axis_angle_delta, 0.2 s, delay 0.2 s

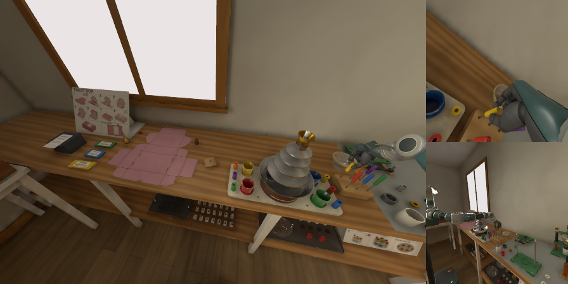R 662 -475 132, 0 0 -100, 100 4 0, 3, tips 15 33 125, 16 58 126, 6 43 74, -10 40 67, -21 39 60. Base. Camera 136 14 607, 73 18 -66, 23 -97 0

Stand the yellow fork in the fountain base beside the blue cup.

position: 0.0 0.0 0.4; gripper: 0.0; thumb: 0.1 1.1 -0.3; index: 0.2 -1.0 -0.4; middle: 0.0 0.0 -0.5; ring: 0.0 0.0 -0.5; little: 0.1 0.1 -0.4
base: 0.0 0.0 0.0
